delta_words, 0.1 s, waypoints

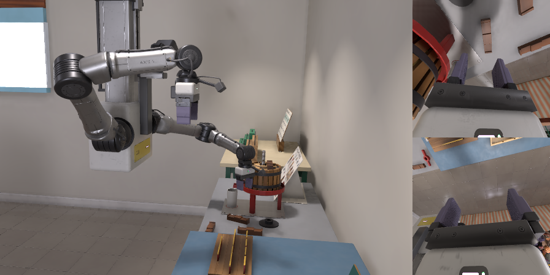R -53 134 1077, 0 100 0, -16 0 -99, 94. L 203 564 1777, 0 100 1, -77 1 -63, 50. Base. Camera 749, 0 18 98, 100 -2 0

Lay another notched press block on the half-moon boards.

R down 1 L left 7 down 34 near 6 ccw 7 B500500501
